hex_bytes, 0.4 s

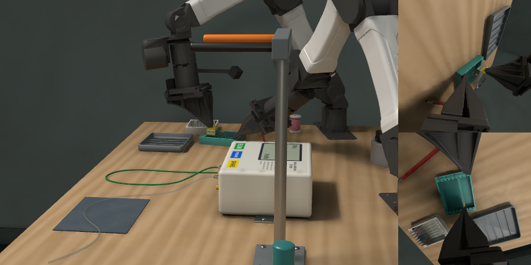R 21 336 1529, 12 99 -6, -37 -1 -93, 0. L 83 357 1481, -59 61 52, -49 -79 37, 0. Camera 1184, 0 23 97, 100 1 0

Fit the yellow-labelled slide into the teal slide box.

7F77F5831814819827FFF800800800800800800FFF
